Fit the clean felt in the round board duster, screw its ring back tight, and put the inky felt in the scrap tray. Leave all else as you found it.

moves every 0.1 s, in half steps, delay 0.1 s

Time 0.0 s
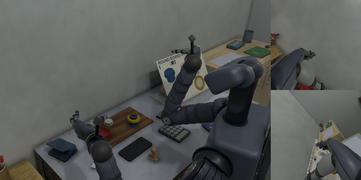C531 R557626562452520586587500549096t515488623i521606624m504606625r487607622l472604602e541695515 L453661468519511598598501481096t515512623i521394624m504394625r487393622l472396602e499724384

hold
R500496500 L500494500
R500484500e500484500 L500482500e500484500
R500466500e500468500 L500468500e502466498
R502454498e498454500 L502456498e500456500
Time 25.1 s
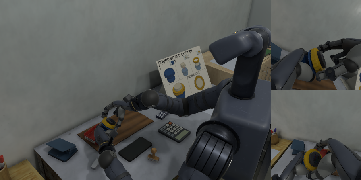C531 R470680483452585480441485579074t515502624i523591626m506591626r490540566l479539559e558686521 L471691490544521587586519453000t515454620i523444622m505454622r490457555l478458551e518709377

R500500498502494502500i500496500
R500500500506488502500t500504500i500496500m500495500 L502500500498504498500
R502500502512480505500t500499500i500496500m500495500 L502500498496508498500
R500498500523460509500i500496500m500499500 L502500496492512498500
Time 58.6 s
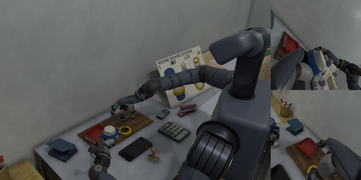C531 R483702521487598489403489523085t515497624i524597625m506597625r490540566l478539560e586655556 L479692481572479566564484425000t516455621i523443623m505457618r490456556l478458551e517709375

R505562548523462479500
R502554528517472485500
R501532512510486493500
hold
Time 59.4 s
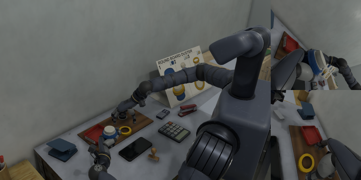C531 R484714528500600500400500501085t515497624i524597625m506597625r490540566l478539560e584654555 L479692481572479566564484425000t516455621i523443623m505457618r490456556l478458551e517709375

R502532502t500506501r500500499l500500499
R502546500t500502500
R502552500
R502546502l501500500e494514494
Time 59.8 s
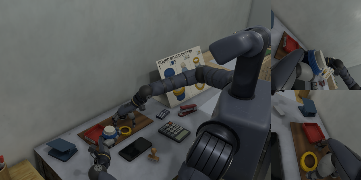C531 R484723529500600500400500501079t515500625i524594625m506594625r490540566l478539559e583658554 L479692481572479566564484425000t516455621i523443623m505457618r490456556l478458551e517709375

R500534500r500500501
R500516500
hold
hold
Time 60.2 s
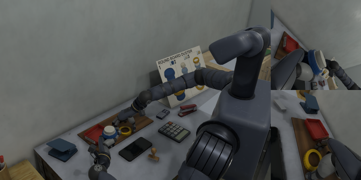C531 R484727529499600500400499501080t515499624i524594625m506594625r490540566l479539559e583659553 L479692481572479566564484425000t516455621i523443623m505457618r490456556l478458551e517709375

hold
Rt500504500i500495500m500496500
Rt500512500i500488500m500488500
Rt500512500i500488500m500488500
Rt500501500i500499500m501500500
Rt500511500i499496500m500498499r500501498
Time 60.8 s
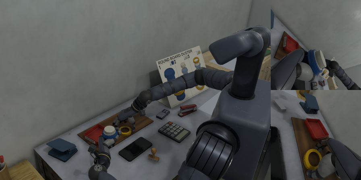C531 R484727529499600500400499501064t515506624i524586625m506585626r490540566l479539559e583659553 L479692481572479566564484425000t516455621i523443623m505457618r490456556l478458551e517709375

Rt502529497i499487500m500490498r500500497l500500498
Rt503543491i498478498m499480496
Rm500480496r500500497l501500497
Rt503542489i498475496m500478495r500500497
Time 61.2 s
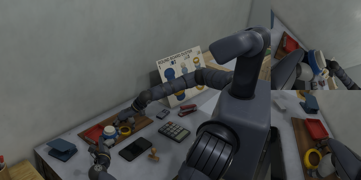C531 R484727529500600500400500501061t515510625i524586626m505585625r490540563l479539557e583659553 L479692481572479566564484425000t516455621i523443623m505457618r490456556l478458551e517709375

R500496500r500500497l501501497
R500490498500498500500m500478495r500500497
R498468496500492500500t504540491i497477497m500480496r500500497l500500498
R498446494502482502500t503535493i497481498m500483497r500501497l500500498 Lt498489496i499505499
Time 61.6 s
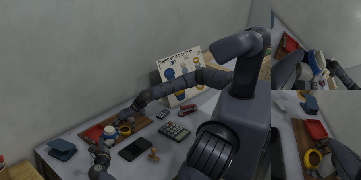C531 R484724529500600500400500499060t515509625i525585625m506585625r490540560l479540554e583658554 L479692481572479566564484425000t516455621i523443623m505457618r490456556l478458551e517709375

R499436486504458504500t503530495i498484499m500486498l500500498e499454514
R499440480504436504500t502524497i498487499m501489498r500501498l500501498e493452512
R497444480504426504500t502520497i499488499m501490498
R495452478504422506500t501520498r499501499l500501499
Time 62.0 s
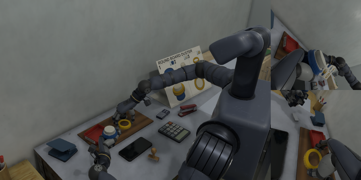C531 R484711525496600503409497458061t515509625i524585625m506585625r491541557l479540552e582649556 L479692481572479566564484425000t516455621i524443623m505457618r490456556l478458551e517709375

R495454476502420506500t502526497i498485499m500487498 L500500500500502502500
R496450474504412506500t502534494i498482498m500484497r499501499l500501500 L498498500494512506500
R494446472504404508500t503539492i498480498m500483497r500502499 L494496500487526511500
R494446470506400508500t503541491i498479497m500482496 L490494497479544519500t498487495i499507497m500506495
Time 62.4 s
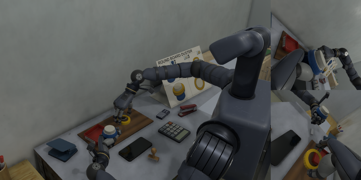C531 R483702520490599501446496416061t515508625i524585625m506584625r490542556l478541551e577649555 L479692481577484562560484421000t516455621i524443623m505457618r490456556l478458551e515708376

R494446470508398508500e420478465 L488494497473558524500
R494446470511400511500t503539491e418468461 L488492499468564528500t499484493i499508497m500508494
R496448468515402515500t503537492i497480497m500483496e428462462 L490492499466566528500t500480491i498508497m499509493
R498450464521402521500t502534493i497482498m500485497e442454467 L494492498470560526500t500479490i498509497m499510492
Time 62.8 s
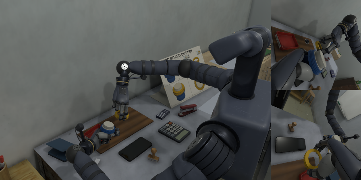C531 R481690513482598497519500402061t515509625i525585625m506584625r490543556l478541551e561645548 L478692480597508524525474407000t516454620i524444622m505458618r490456556l478458551e493694384

R498452464525402525500t502531494i498483498m501486497e450450469 L496492500477550523500
R498452464524404527500t502529496i498484499m501487498l500501499e463456474 L498494500481538517500m499511491
R496454464524406529500t502527496i498485499m501488498e469462476 L500496500487526511500
R494458460526406528500t502525497i498486499m500489498e471464476 L500498500494514508500t498486495i499505499m499508494
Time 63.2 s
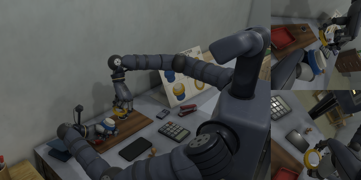C531 R480678504462592493581529449061t515508624i524585625m506584625r490543556l478542551e549634540 L477691478596523486497459409000t516454620i524444622m505459616r490456556l478458551e480676402

R491464453526408528500i498486499e471462474 Lt498491497i499503500m500503498
R483478441527416524500t501527497e470464468
R480490431527428520500t502530495i498484498m501487497 L500500500500500500500t497489496i498505499m500502499
R478500433523446513500t502533494i498482498m501485497 L500498500
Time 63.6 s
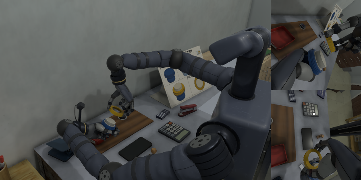C531 R476672492454587484586549513061t515508624i524585625m506584625r490543556l478542550e542627533 L477691478595525483495458410000t516455621i524442623m505459616r490456556l478458551e479676403

R481506443518464509500t502537493i498480498m500483497
R490506467510482505500 Li499507497m500501499
hold
R502500502500500500500m501484497
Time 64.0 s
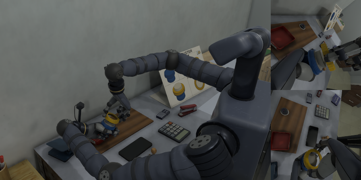C531 R473673484453587483581550532061t515508625i524584625m506584625r490543556l478542550e538626528 L477691478595525483495458410000t516455621i524444622m505459617r490456556l478458551e479676403

Rt503535493i498482498m501485497 Li499505499m500502499
hold
Rt503533494i497483498m500486497
R498502498
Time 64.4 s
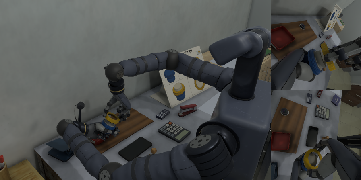C531 R474673484453587483581550532061t515508624i524584625m506584625r490543556l478542550e538626528 L477691478595525483495458410000t516455621i524443623m505459617r490456556l478458551e479676403

R498508496498498500500t503531495
R496514496i498484498m501487497
R494514496t502530495
R492512496
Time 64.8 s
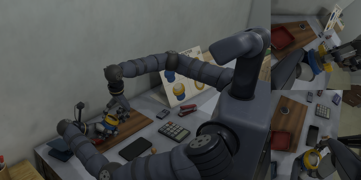C531 R473676483453587482580550532061t516508624i524585625m506584625r490543556l478542550e537627527 L477691478595525483495458410000t516455621i524443623m505459617r490456556l478458551e479676403

R494512498
R496510498
R496508498
R496506498
